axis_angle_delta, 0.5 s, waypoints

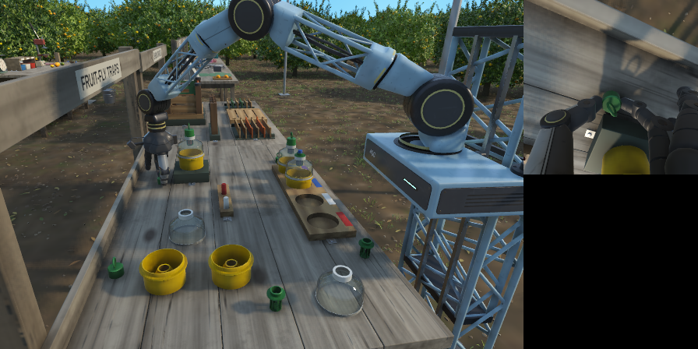R 813 -370 31, 0 0 -100, 37 -93 0, 26, tips 0 -25 175, 30 113 166, 0 25 177, -30 113 166. Base. Camera 570 778 518, -10 -92 -39, -99 10 1

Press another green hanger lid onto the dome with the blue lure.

position: -1.1 1.0 10.0; rotation: -0.13 -0.23 0.96 1.0; gripper: 1.1; thumb: 0.0 3.1 -1.5; index: 0.0 -1.5 1.0; middle: 0.0 -4.7 -2.6; ring: 0.0 -1.5 0.9
